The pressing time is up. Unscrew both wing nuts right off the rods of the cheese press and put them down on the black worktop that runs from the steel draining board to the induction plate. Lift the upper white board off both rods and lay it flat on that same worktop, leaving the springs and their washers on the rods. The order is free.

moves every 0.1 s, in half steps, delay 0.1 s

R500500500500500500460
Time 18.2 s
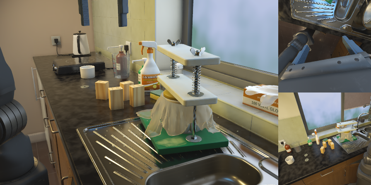C518 R480513413500600500582500442110

R515502507500502500460
R535506516500504500460
R559512526500510500500
R572514532500514500460
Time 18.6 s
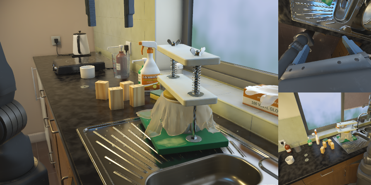C518 R485514416500600500580500440097

R583518536500518500460
R587518538501520498470
R592518541501522498500
R592518541501524498500
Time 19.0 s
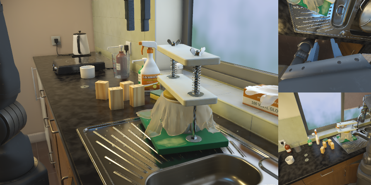C518 R503517424500600500571500430040

R592518541500526500500
R588518539500524500500
R584518539501522498500
R579516536501520498500
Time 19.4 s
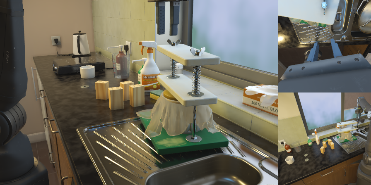C518 R520520432499600499559500419040

R572514532501516498500
R566514530500512500500
R553510525500508500500
R546510521500506500500
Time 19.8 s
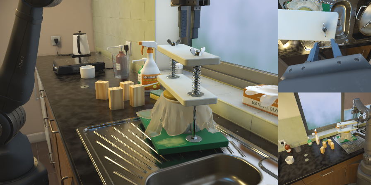C518 R537524440500600500548500412040

R529504510501504498500
R513502506
hold
hold
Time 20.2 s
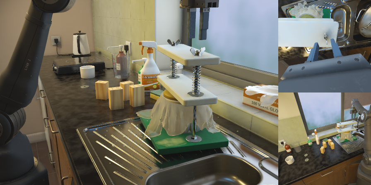C518 R542525442500600500545500411040

R499502497
R503518495
R504534493
R504538493
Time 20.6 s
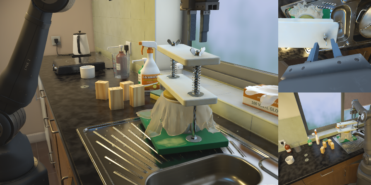C518 R543527442500600500546500411040

R502536497
R501530498
R500522500
R500512500
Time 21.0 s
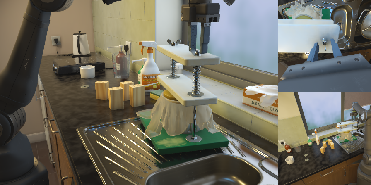C518 R543535441500600500546500411040

hold
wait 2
R500500500500500500473
hold
hold
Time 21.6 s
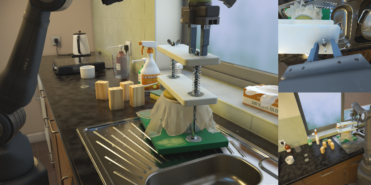C518 R543536441500600500546500411039

hold
hold
hold
R500500500500476500493
R500500500500432500504
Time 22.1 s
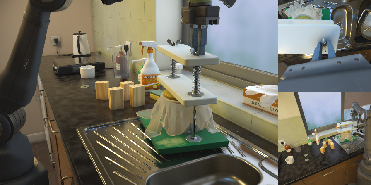C518 R543536441500600500546500411018

R500498500500400500500
R500498500500390500500
R501500498500388500500
R500500500500388500500
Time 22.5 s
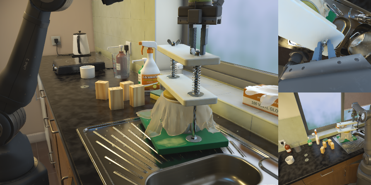C518 R543536441500600500590500456018

R501500498500388500500
R501500498500388500500
R503500499501416498500
R503500499499458497500
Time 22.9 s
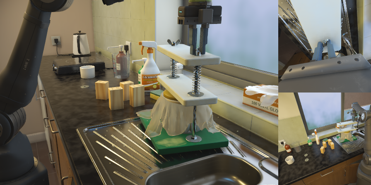C518 R543535441499600500593501536018

hold
R503500499500498500500
hold
hold
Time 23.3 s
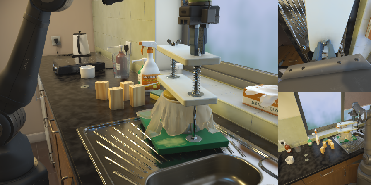C518 R543535441500600500585500553018

R500500500
hold
hold
hold
R500500500500500500530
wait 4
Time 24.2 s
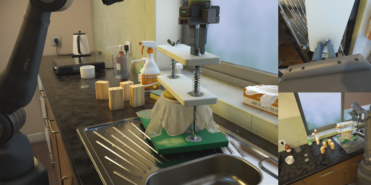C518 R543535441499600500585500553022

hold
hold
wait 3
R496494526
R488490547
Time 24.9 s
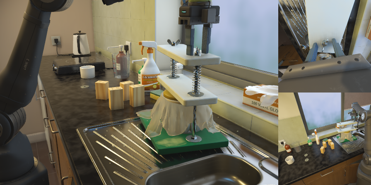C518 R543535441499600500585500553048

R466488540
R446492512
R445494479501500498500
R459498452500502500500
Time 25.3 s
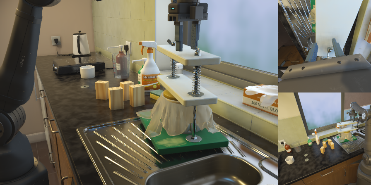C518 R536533448500600500585500553048

R482500433500506500500
R507500430500508500500
R538500448500510500500
R557500471500510500500
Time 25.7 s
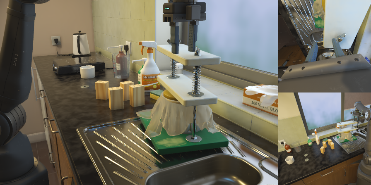C518 R533533434500600500587500549048

R542502488
R515500495
R502498501498502499500
hold
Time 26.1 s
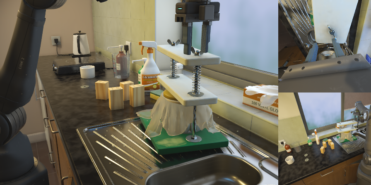C518 R540533431500600501589500546048

R502500501500500500500
hold
R501500505
R511500532500504500500
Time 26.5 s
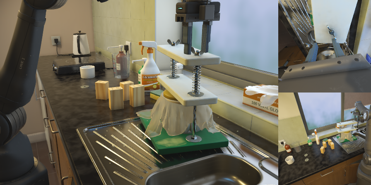C518 R540533431500600500589500546048

R515500560500508500500
R489500568500510500500
R457498551500512500500
R442498511500512500500
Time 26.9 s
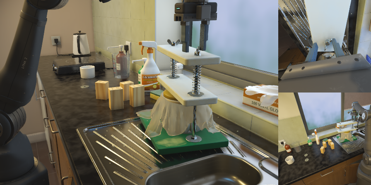C518 R539533443500600500592500540048

R449500469502510501500
R477498442502510501500
R516500439500510500500
R549500469500512500500
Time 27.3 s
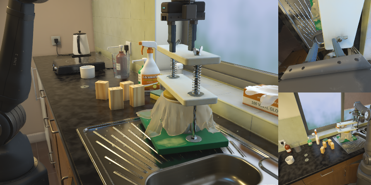C518 R532533436500600500594500533048

R561500507500512500500
R543502545500510500500
R507500565500510500500
R466498556498512499500
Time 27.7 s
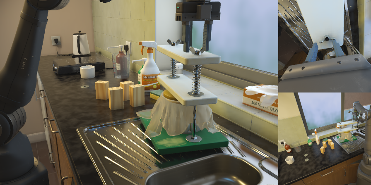C518 R541533440500600500597500525048

R443500529500512500500
R444496485500510500500
R469500451500510500500
R504498439500512500500
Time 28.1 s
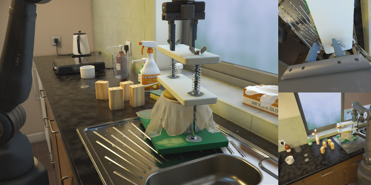C518 R531533442500600500599500517048

R539498451500512500500
R556500492500510500500
R551500535500510500500
R523500563500510500500
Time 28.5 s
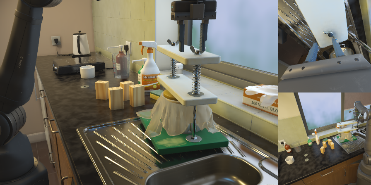C518 R539532436500600500600500509048

R487500564500512500500
R452498537500510500500
R438500498500510500500
R454498460500512500500
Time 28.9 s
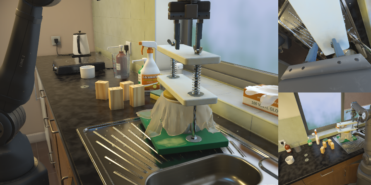C518 R534532446500600500600500501048

R489498442500512500500
R530500450502510501500
R557500479500510500500
R559502519500510500500
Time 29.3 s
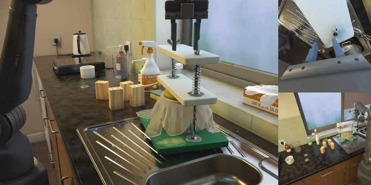C518 R535532436500600501600500493048

R535500554500510500500
R496500565500512500500
R461500553500512500500
R443496513500510500500
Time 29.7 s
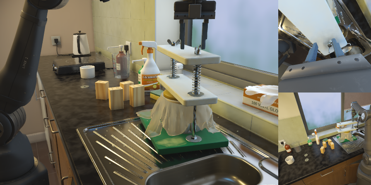C518 R538532446500600500599500484048

R449500472500510500500
R478498444500510500500
R513500440500512500500
R547500468500512500500
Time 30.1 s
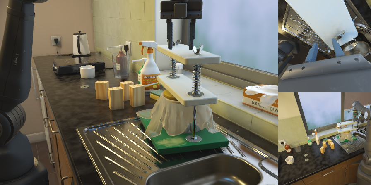C518 R531532440500600500597500477048

R560500508500510500500
R548500545500510500500
R514500562500510500500
R474498554500510500500
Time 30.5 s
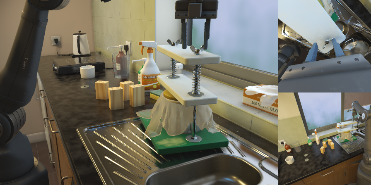C518 R541532442500600500595500470048

R444500527500512500500
R440498487500512500500
R462498454500510500500
R506498440500510500500
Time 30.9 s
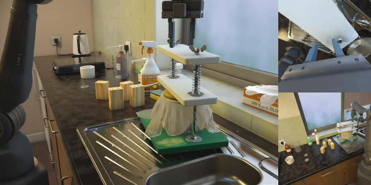C518 R531532446500600500592500461048

R539500451500512500500
R559502491500512500500
R553500532500510500500
R526500562500510500500
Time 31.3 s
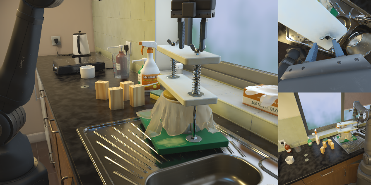C518 R539531440500600500589500454048

R490500567500510500500
R457498537500510500500
R441500497500512500500
R454498460500512500500
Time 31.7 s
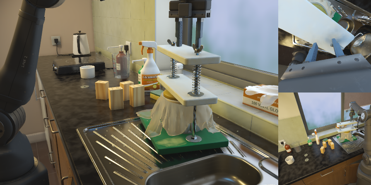C518 R536531450500600500585500447048

R484498441500510500500
R527500451500510500500
R557498479500510500500
R563502519499512502500
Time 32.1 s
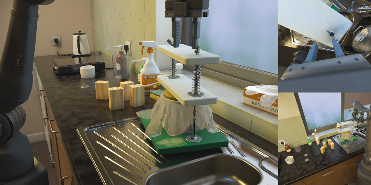C518 R536531440500600500580500440048

R542500551500512500500
R500500561500510500500
R463498550500510500500
R442498514500510500500
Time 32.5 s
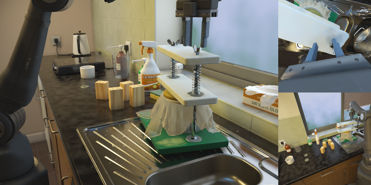C518 R541531450500600500575500434048

R445500476500510500500
R477500446500512500500
R513498440500512500500
R547500465500510500500
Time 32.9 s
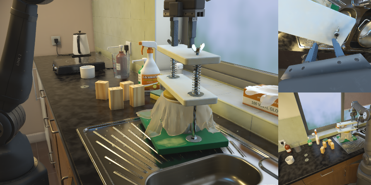C518 R533531444500600500569500428048

R563500503500510500500
R553502544500510500500
R520500564500510500500
R477498554500510500500
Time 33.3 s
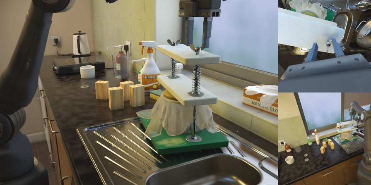C518 R543531447500600500563500423048

R448500525500512500500
R438496486501512498500
R460500455500510500500
R501498444500510500500
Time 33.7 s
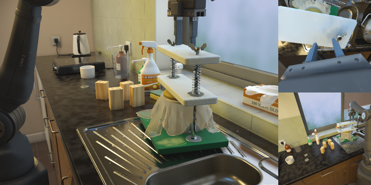C518 R534530449500600500557500418048

R541500455500512500500
R560500490500512500500
R556502520500510500500
R530508516
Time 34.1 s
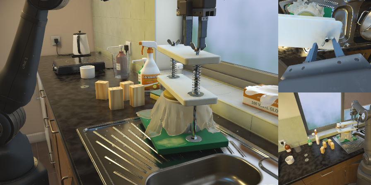C518 R542530443500600500550500413048

R503512490500502500500
R490512478
R493510481
R495506490
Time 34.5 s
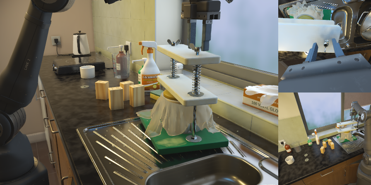C518 R543533442500600500548500412048

hold
hold
hold
R500500500500500500466
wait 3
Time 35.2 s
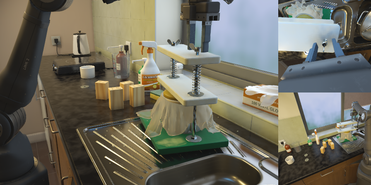C518 R543533441500600500548500412048

hold
hold
hold
R500500500
R500500500500476500494
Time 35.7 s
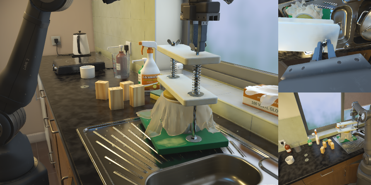C518 R543533441500600500548500412018

R500500500500434500500
R500500500500402500500
R500500500500394500500
R500500500500390500500
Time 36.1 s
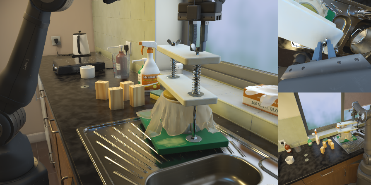C518 R543533441500600500585500448018

R500498500500392500500
R500498500500392500500
R500498500500394500500
R500498500500392500500
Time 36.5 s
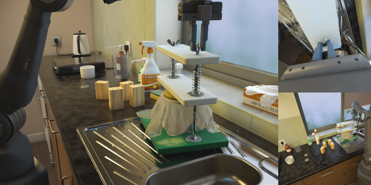C518 R543533441500600500599500515018

R500498500501390498500
R500498500501392498500
R500500500500392500500
R500498500500414500500
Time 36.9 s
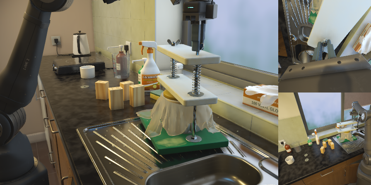C518 R543533441500600500558500581018

R500496500500458500500
hold
hold
hold
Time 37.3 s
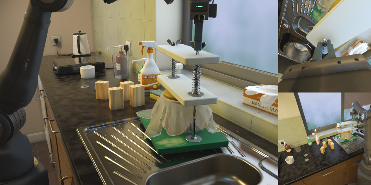C518 R543532441500600500522500598018

R491488506
R479478515
R456482530500506500500
R439494543500512500500
R420498555500520500500
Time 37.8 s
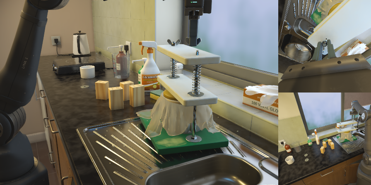C518 R540530443500600500523500597018

R413500559500524500500
R411502563500526500500
R411506563500530500500
R411514563502532501500
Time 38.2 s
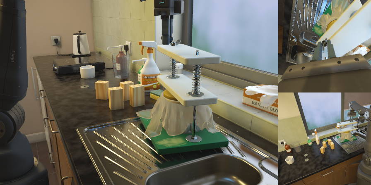C518 R522529455500600500538500593018

R411520563502534501500
R414528560501536503500
R416532557500536500500
R420538555500536500500
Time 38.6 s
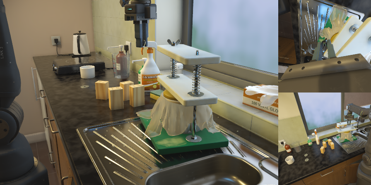C518 R501534470500600500562500579018

R424540552502536501500
R426544553502538501500
R428544550502538501500
R428546550502538501500
